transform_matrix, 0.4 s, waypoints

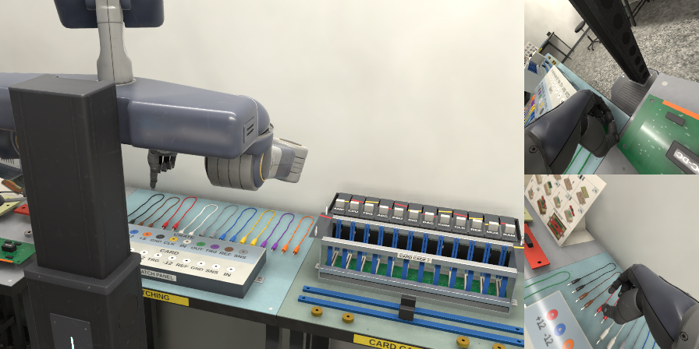R 439 174 158, -8 15 -98, 88 47 0, 12, tips 15 28 124, 15 65 125, 6 44 75, -10 40 66, -21 39 60. L 214 345 -1, 2 4 -100, 42 91 5, 0, tips 18 -37 106, 19 -54 108, 6 -43 74, -10 -40 66, -22 -39 60. Base. Camera -829 -551 787, 88 28 -39, 31 -95 1
right matrix: -0.463 0.883 -0.080 0.439 0.869 0.470 0.155 0.174 0.174 0.002 -0.985 0.158; gripper: 0.012; thumb: 0.015 0.028 0.124; index: 0.015 0.065 0.125; middle: 0.006 0.044 0.075; ring: -0.010 0.040 0.066; little: -0.021 0.039 0.060
left matrix: -0.909 0.417 0.023 0.214 0.417 0.908 0.045 0.345 -0.002 0.050 -0.999 -0.001; gripper: 0.000; thumb: 0.018 -0.037 0.106; index: 0.019 -0.054 0.108; middle: 0.006 -0.043 0.074; ring: -0.010 -0.040 0.066; little: -0.022 -0.039 0.060
base: 0.000 0.000 0.000

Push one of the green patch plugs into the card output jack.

right matrix: -0.461 0.884 -0.081 0.439 0.870 0.468 0.154 0.174 0.174 0.001 -0.985 0.158; thumb: 0.015 0.027 0.125; index: 0.015 0.066 0.125; ring: -0.010 0.040 0.065; little: -0.021 0.039 0.059
left matrix: -0.909 0.416 0.020 0.213 0.416 0.909 0.038 0.345 -0.003 0.043 -0.999 -0.003; thumb: 0.018 -0.041 0.104; index: 0.020 -0.049 0.106; middle: 0.006 -0.043 0.071; ring: -0.010 -0.040 0.064; little: -0.020 -0.039 0.056
base: 0.001 0.000 0.000
